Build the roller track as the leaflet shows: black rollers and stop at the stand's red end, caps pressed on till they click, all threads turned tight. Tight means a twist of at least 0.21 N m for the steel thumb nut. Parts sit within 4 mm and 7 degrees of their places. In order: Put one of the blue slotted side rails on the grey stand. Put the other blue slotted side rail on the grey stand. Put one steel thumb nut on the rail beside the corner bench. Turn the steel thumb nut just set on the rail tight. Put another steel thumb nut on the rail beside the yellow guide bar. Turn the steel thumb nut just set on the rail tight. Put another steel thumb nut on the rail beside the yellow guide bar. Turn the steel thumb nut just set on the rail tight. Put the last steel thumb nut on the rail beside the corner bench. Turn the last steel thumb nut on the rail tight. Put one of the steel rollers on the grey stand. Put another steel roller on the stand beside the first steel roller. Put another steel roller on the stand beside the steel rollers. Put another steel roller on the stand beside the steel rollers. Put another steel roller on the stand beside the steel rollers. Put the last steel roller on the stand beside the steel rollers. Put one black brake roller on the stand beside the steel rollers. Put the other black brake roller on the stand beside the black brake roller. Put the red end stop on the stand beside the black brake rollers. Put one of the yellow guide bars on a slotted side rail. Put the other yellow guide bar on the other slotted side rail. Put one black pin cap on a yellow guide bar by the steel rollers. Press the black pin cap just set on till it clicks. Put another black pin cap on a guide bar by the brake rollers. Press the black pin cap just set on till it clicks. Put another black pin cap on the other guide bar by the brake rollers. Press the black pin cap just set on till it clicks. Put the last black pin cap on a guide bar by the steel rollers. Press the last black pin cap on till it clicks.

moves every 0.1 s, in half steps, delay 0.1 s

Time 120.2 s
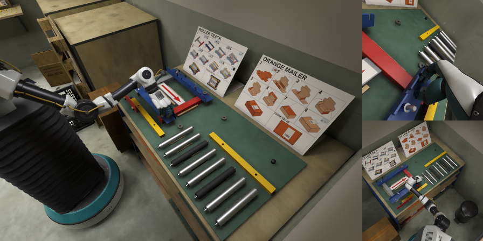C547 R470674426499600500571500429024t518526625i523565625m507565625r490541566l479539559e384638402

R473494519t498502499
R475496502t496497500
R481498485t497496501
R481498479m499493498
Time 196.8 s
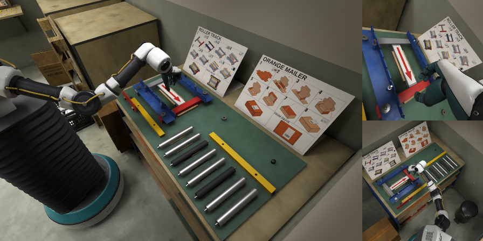C547 R480640438499600499535501594035t515522624i524572626m506572625r490540566l478539559e403614386

R550494419499532498500
R538498434500524500500
R521498460500514500500
R506496486499506498500
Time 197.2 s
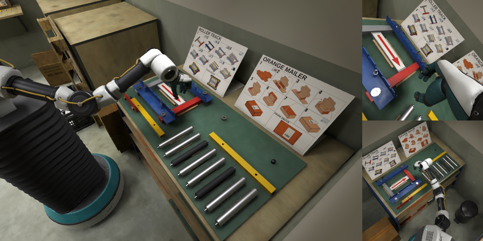C547 R490640422499600500554501584035t515522624i524572626m506572625r490540566l478539559e405609380

hold
hold
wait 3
R494496500
hold
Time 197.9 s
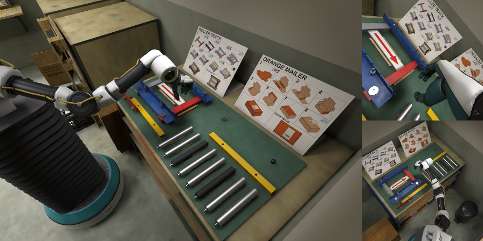C547 R491640421500600499555501584035t515522624i524572626m506572625r490540566l478539559e405609379

hold
hold
B500497501
B501489503
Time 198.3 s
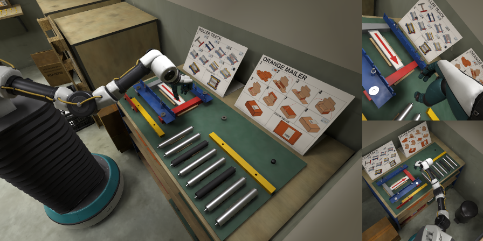C547 R491640421500600499555501584035t515522624i524572626m506572625r490540566l478539559e404609379

B503480506
B505472509
B506465511
R500498500 B506459512
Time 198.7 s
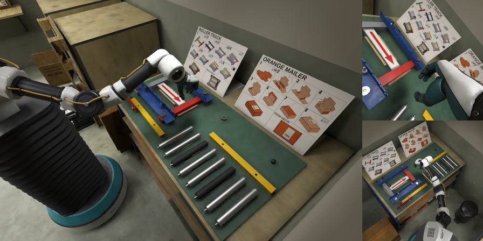C547 R499640421500600500553500585035t515522624i524572626m506572625r490540566l478539559e412609378

B507454514
B507451515
B507450515
B507450515
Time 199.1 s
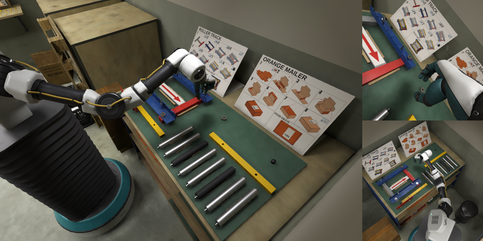C547 R517640421500600499549501587035t515522624i524572626m506572625r490540566l478539559e431609374

B507453514
B507456513
B506461512
B505468510
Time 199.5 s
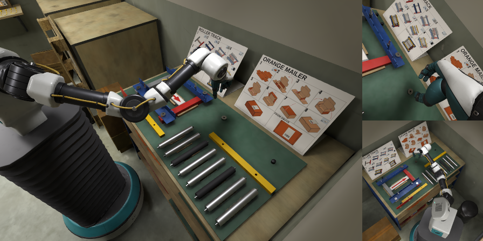C547 R535640422500600500545501589035t515522624i524572626m506572625r490540566l478539559e452609371

B504474508
B503482506
B501492503
hold
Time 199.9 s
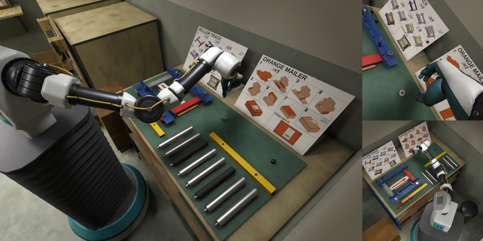C547 R544640423500600499543501590035t515522624i524572626m506572625r490540566l478539559e463609369

hold
hold
hold
hold
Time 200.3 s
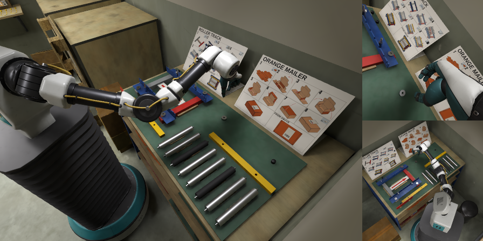C547 R543639423500600499543501590035t515522624i524572626m506572625r490540566l478539559e463609369

hold
hold
hold
hold
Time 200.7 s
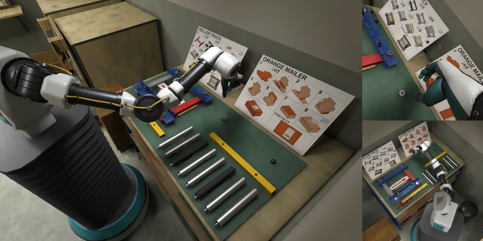C547 R544640423500600499543501590035t515522624i524572626m506572625r490540566l478539559e463609370

hold
R496500499
R496512499e501512504
R496528499e502530502
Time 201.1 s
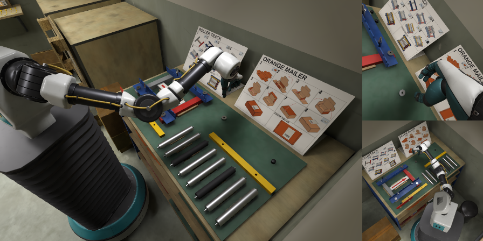C547 R544640423500600499544501590035t515522624i524572626m506572625r490540566l478539559e463609369

R496544499e504544499
R498548498500500500500e504546497
R496544499e503544495
R496532499e505540495
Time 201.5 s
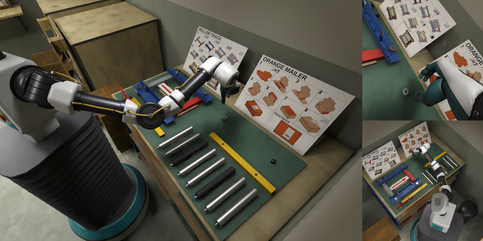C547 R544651423499600499543501590035t515522624i524572626m506572625r490540566l478539559e464617369

R496518499e507536493
R496502499
R496492499
hold
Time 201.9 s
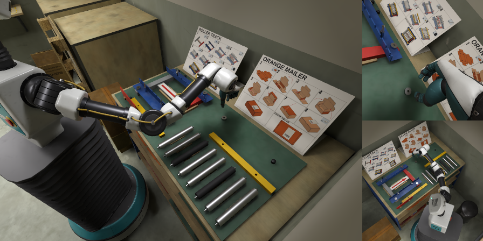C547 R544655423500600499543501590035t515522624i524572626m506572625r490540566l478539559e465625367

hold
hold
R500528498
R502556498
